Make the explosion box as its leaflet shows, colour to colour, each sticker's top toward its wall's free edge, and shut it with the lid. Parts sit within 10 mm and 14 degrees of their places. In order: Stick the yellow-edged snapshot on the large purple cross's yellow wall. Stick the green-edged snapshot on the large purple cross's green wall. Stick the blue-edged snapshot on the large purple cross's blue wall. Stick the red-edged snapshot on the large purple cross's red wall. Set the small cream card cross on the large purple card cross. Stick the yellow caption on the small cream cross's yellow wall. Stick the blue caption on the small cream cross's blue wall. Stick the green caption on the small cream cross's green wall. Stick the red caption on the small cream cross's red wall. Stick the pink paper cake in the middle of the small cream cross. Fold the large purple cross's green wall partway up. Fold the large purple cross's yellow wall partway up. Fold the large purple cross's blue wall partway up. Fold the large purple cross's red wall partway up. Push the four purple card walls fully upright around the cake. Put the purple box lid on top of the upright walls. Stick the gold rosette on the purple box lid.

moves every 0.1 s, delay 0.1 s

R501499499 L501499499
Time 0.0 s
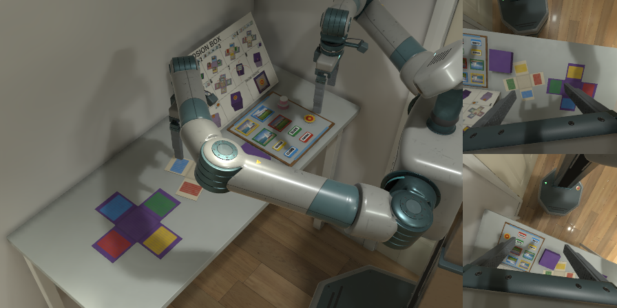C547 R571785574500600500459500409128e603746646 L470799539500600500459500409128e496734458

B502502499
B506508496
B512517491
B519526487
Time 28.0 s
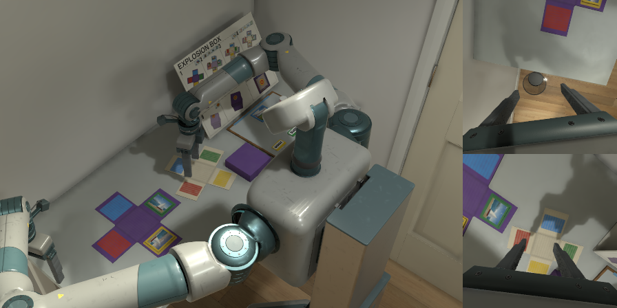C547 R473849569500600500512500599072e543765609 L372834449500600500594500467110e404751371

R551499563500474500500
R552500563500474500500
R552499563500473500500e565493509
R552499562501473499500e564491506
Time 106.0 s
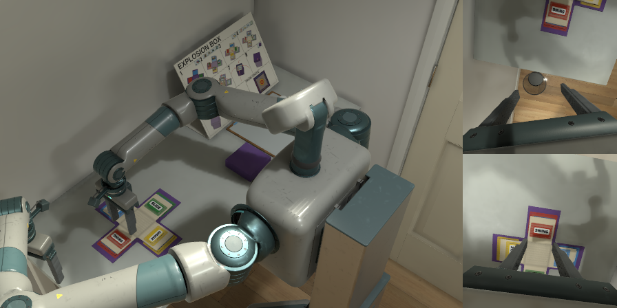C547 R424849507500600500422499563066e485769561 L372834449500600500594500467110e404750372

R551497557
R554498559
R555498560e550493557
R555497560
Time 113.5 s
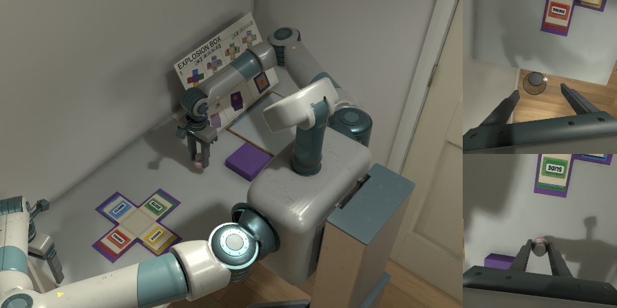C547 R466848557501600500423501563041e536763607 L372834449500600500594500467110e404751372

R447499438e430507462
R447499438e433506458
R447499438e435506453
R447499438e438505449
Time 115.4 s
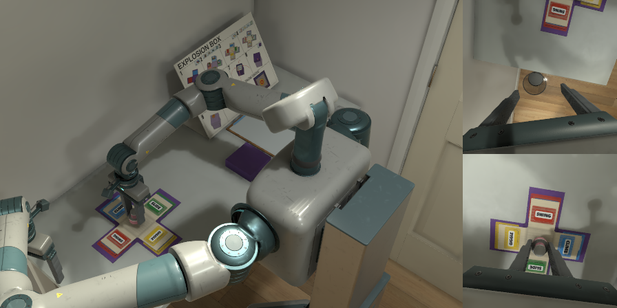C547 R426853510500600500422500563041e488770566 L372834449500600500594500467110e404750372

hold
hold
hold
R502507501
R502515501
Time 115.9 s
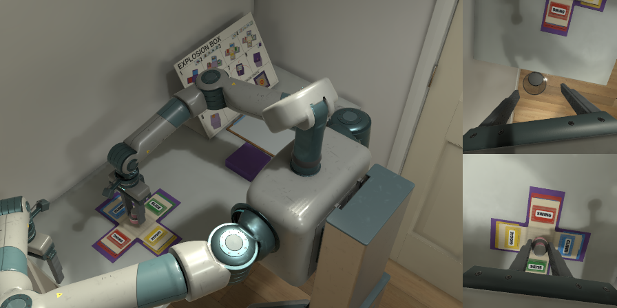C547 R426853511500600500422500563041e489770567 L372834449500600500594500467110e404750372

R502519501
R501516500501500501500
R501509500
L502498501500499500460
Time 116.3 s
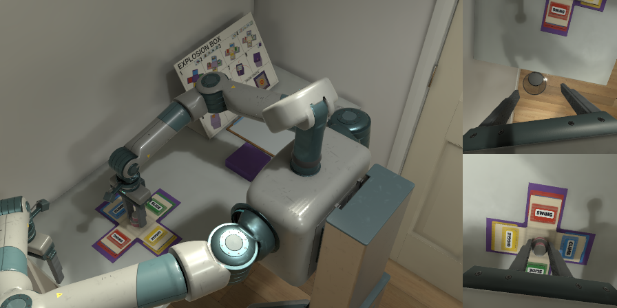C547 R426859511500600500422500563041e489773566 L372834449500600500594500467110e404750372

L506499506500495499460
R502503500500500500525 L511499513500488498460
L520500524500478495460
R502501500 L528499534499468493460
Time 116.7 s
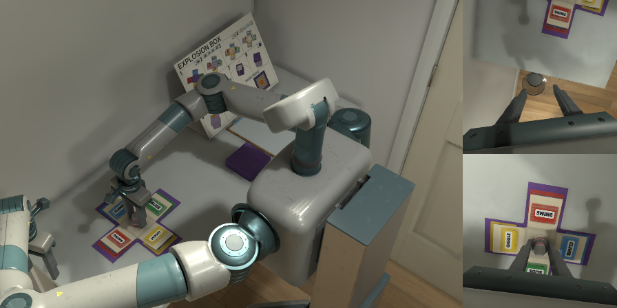C547 R426859511500600500422500563056e489774566 L374834451502600500597498475055e403750374

R501491500 L535499542498461490460
R501480500 L538499546497458489500e487497539
R501469501 L539499547496456489500e488497540
R503464502500500500540 L539499547494456489500e489496542
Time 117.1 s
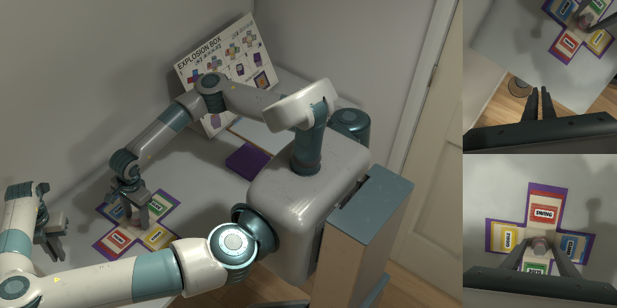C547 R426856511500600500422499563066e489771567 L385834465513599500597487519000e399749386

R508469509500500500540 L539498547493455489500
R516479518500500500513 L539499547492456488500
R526491530 L539499547490456488500
R534498540 L539499548489457488500
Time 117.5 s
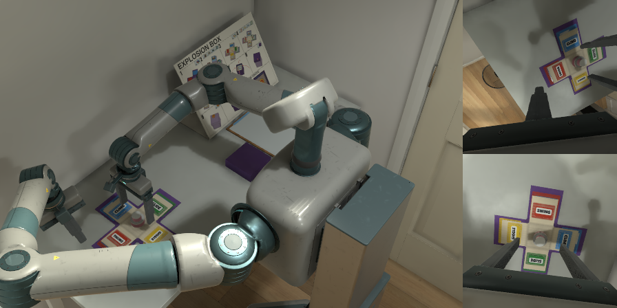C547 R429847514499600501422499563110e492766573 L398834481526597502572480566000e396749400

R540503548 L539499548487457488500e496498546
R542504550 L540499547486458488500e497500548
R538507545 L538498546485459488500e499499546
R532510536 L537501542485463489500
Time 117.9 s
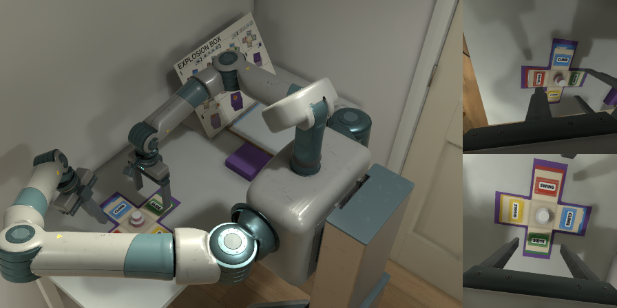C547 R442848530499600500422499563110e506765588 L411834497538592503528485595000e395748416

R521514523 L535511535487470491500
R512515513 L535522526490478493500
R505511505 L531532516495487496500
L525535508498494498500
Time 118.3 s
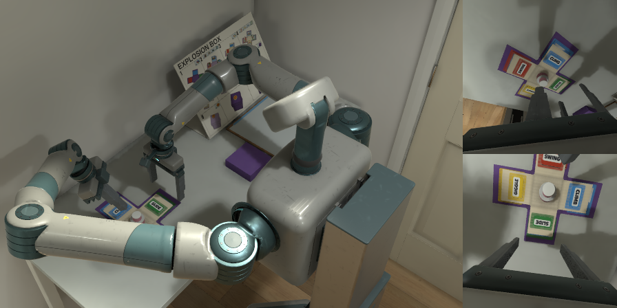C547 R449852538499600500422499563110e512768592 L422839509546589504493499600000e395751427

L516530503
L508522500
L503513500
hold
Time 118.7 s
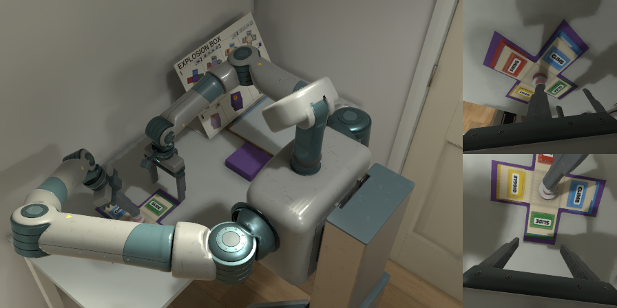C547 R449853538499600500422499563110e512768592 L428849510547588504490500600000e395756429

hold
R501500500
hold
hold
hold
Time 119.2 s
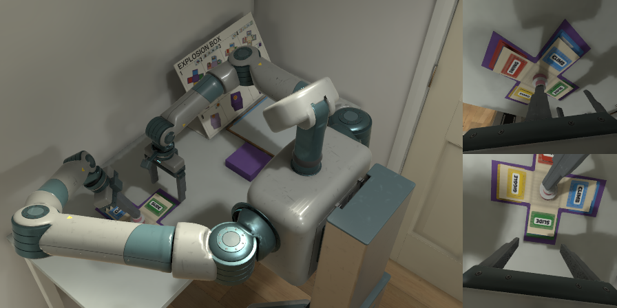C547 R449853538499600500422499563110e512769592 L428849510547588504490500600000e395756429

hold
R500499500
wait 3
R501510500499501500500
R501519500499501499500
R501524500
R501520500
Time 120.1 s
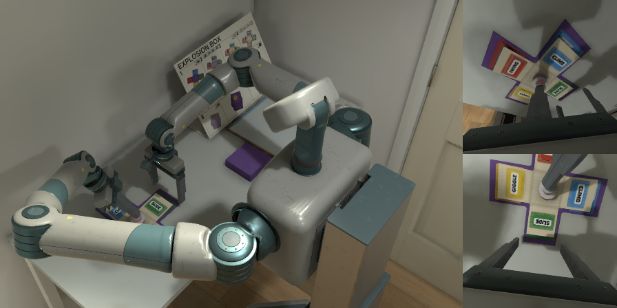C547 R449858538500600500423501564110e512772592 L428849510547588504490500600000e395756429

R501512499
hold
hold
R501502500500500500483
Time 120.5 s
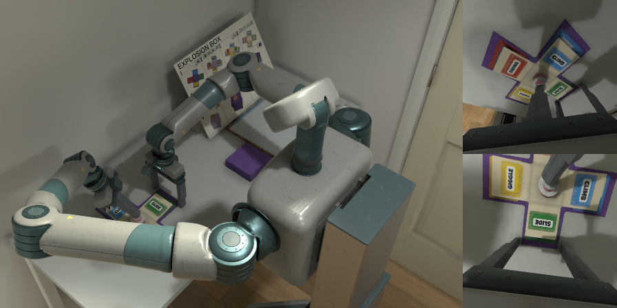C547 R449861538500600500423500564109e512773591 L428849510547588504490500600000e395756429

hold
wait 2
R501500500500500500497
R500493500500500500497
R499482499
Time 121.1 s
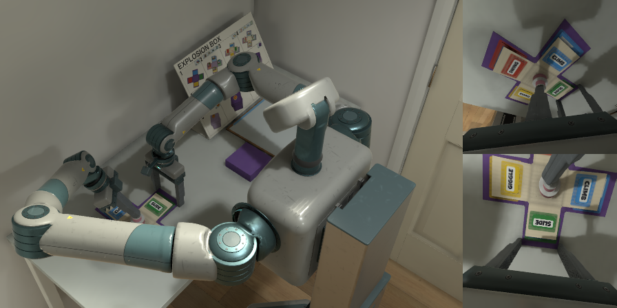C547 R449860538500600500423500564095e512773591 L427849510547588504490500600000e395756429

R497470495
R493462491499500501500
R488460483495500503506
R482459477491500507500e499485501
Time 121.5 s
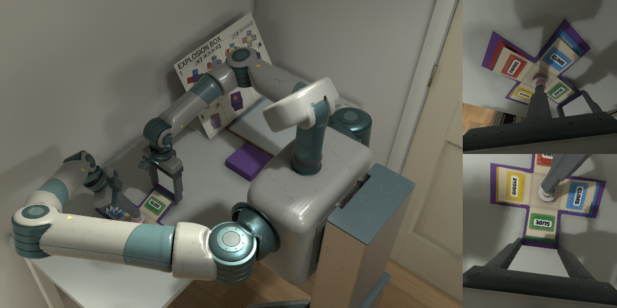C547 R447850536500600500423500564096e510767591 L427849510547588504490500600000e395756429

R476464469485500512500e507496506
R472470463480500515500e511507508
R469480461479500516500
R469489461480500515500
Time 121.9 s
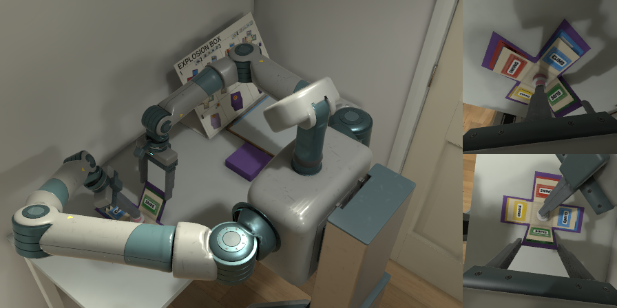C547 R438839525485597482422500563096e512767593 L427849510547588504490500600000e395756429

R474497466483501512500
R479502474487501510500
R488503484492501506500
R496503495
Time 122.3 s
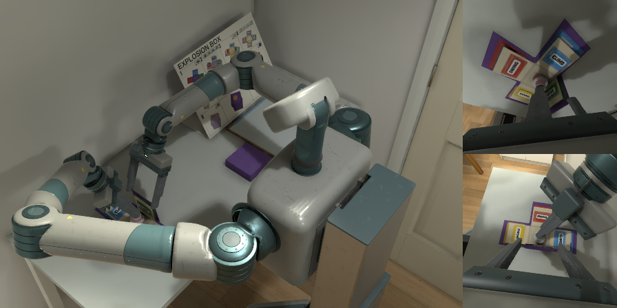C547 R430838515473590467423500564096e513774592 L427849510547588505490500600000e395756429

R510501511503500498500
R522501527508500493500
R532506538512500490500
R534513541512500490500
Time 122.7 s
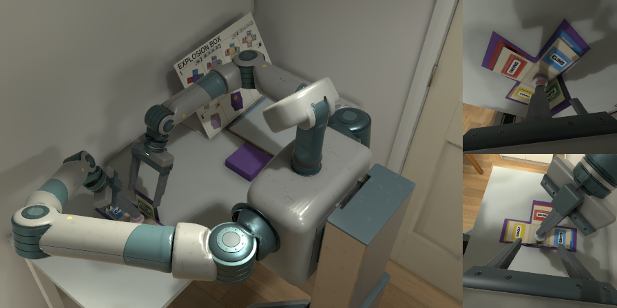C547 R437839524479594474422500563096e515771595 L427849510547588505490500600000e395756429

R528516534509501493500
R520515524505501496500
R512509514
R506504506501500499512
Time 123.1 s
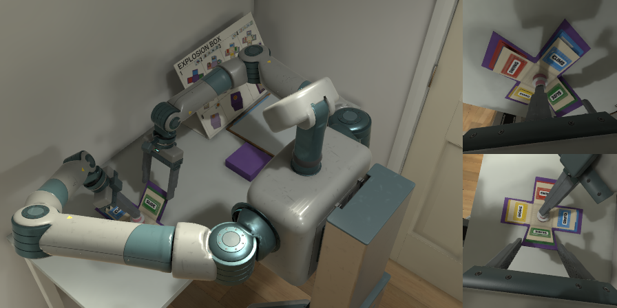C547 R443843531483596479423500563096e520771598 L427849510547588505490500600000e395756429

R503500502
hold
hold
hold
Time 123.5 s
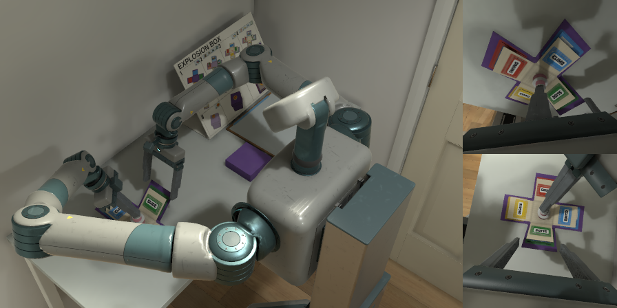C547 R443843532484597480423500563108e520771598 L427849510547588505490500600000e395756429

hold
R503490502
R505480503500499500503
R510475500503494500500e501480503
R516478492506486499500
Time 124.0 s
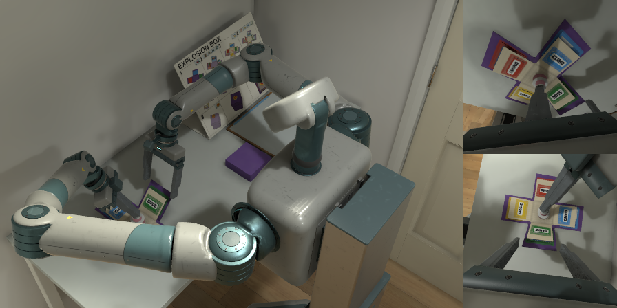C547 R444840532484597480422500563111e521768599 L427849510547588505490500600000e395756429

R522487482510476499500
R527494474512468498500
R531500468513462496500
R531501465513458495500
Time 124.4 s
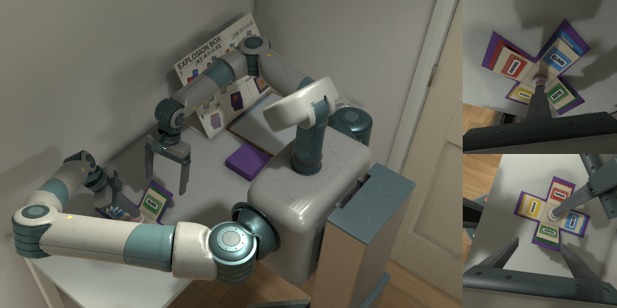C547 R453836525491599489406495533111e515761595 L427849510547588505490500600000e395756429

R526503461512456495500
R519504458510455496500
R508507454507455497500e459495462
R498509451504455498500
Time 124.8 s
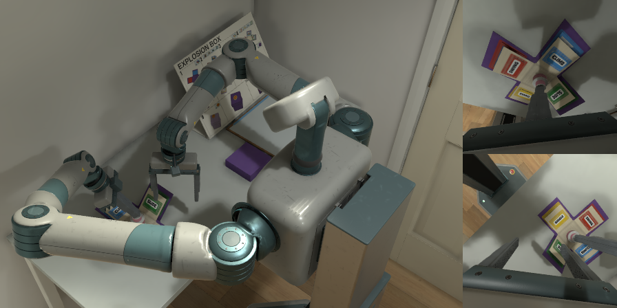C547 R459837511499600499402499480111e502758584 L427849510547588505490500600000e395756429

R491511450502455499500
R487513451500457499500
R488523457499462500500
R490534465499470500500
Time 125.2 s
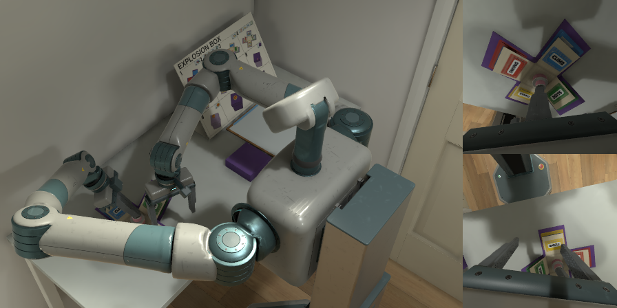C547 R456841496501600501421501439111e490761570 L427849510547588505490500600000e395756429

R494536478500481501500
R497530489500490501500
R500518497
hold
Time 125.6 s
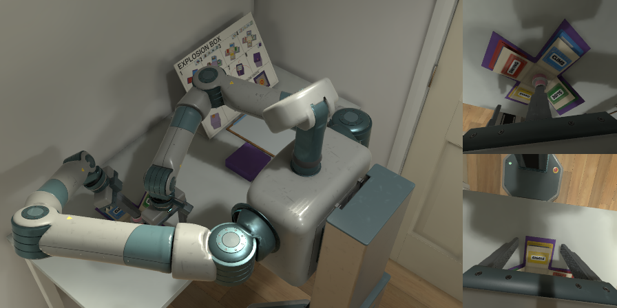C547 R454852489501600501437501423111e486768564 L427849510547588505490500600000e395756429

hold
hold
R501509500
R501518500
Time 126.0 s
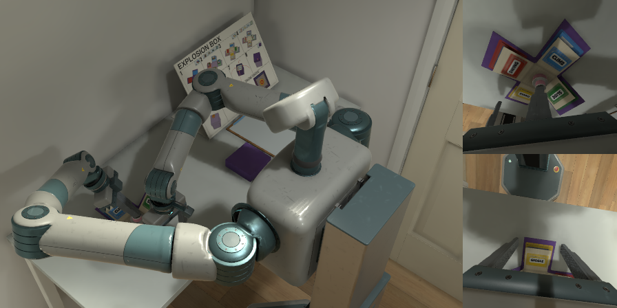C547 R454854488500600500437500422111e487769564 L427849510547588505490500600000e395756429

R501523500
R501519500
R501512500
hold
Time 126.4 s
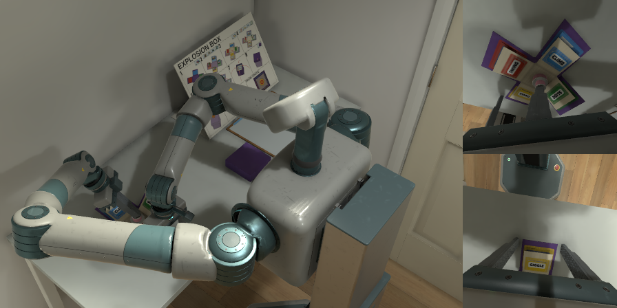C547 R454861488500600500437501422111e487773563 L427849510547588505490500600000e395756429

hold
R501502500500500500482
hold
hold
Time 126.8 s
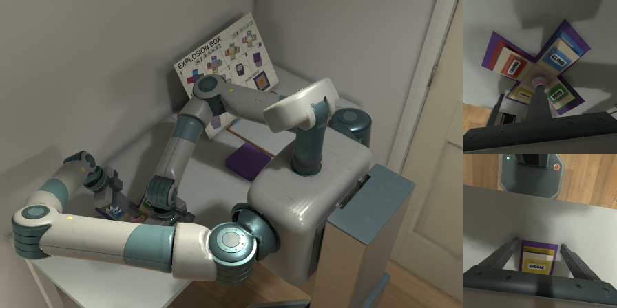C547 R454861488500600500437500422095e487773563 L427849510547588505490500600000e395756429

R501502500
R501500500
R500492500500500500497
R499482501500500500497
R496470504500500500497
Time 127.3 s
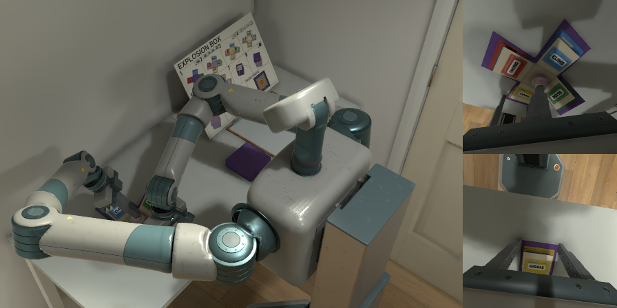C547 R454859488501600500437500422096e487772564 L427849510547588505490500600000e395756429

R492463507501500501506
R485460513503500505500
R478460518507500509500
R470463525511500515500
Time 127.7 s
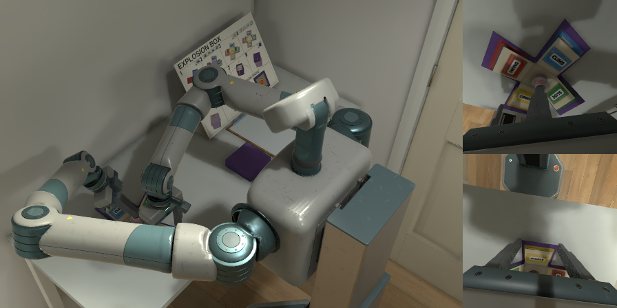C547 R449845492496600504437500422096e487763565 L427849511547588505490500600000e395756429

R464469530515500520500
R461479533516500521500
R461489533515500520500
R464498530513500516500
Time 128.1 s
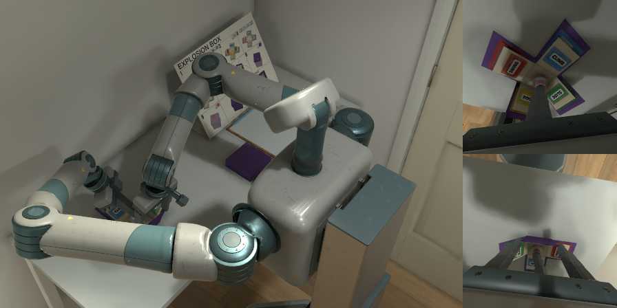C547 R438838501476595519437499423096e486752564 L427849510547588505490500599000e395756429

R471504525510500512500
R481505516507500508500
R494504506503500503500
R513502490498500497500
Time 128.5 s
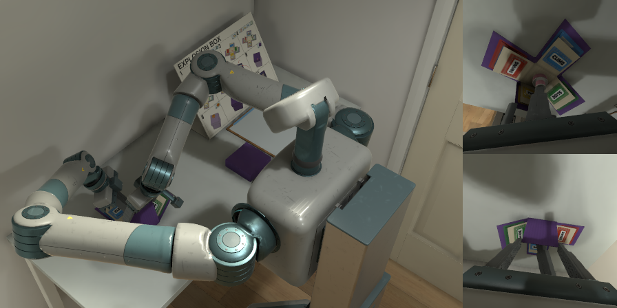C547 R430838507466590527437500423096e485751563 L427849510547588505490500600000e395756429

R531501476493500491500
R543506467490500488500
R544513466490500488500
R535516473493499491500
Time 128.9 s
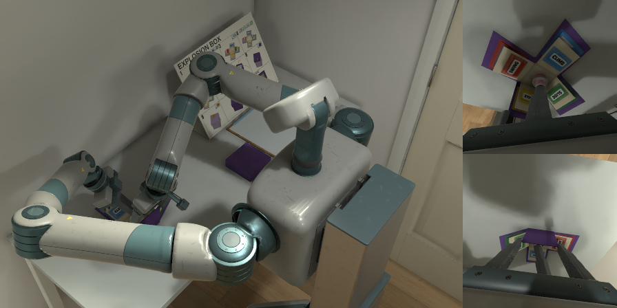C547 R441839499476595520436500423096e485753562 L427849510547588505490500600000e395756429

R525514481496499495500
R515509489
R508503495499499499512
hold
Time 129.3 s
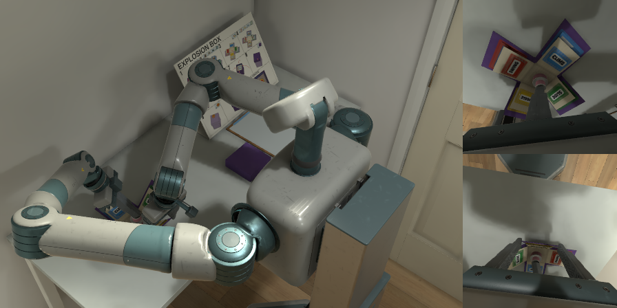C547 R447843494479596516437500423108e484757561 L427849510547588505490500600000e395756429

R502499500
hold
hold
hold
R503491499 L502499499
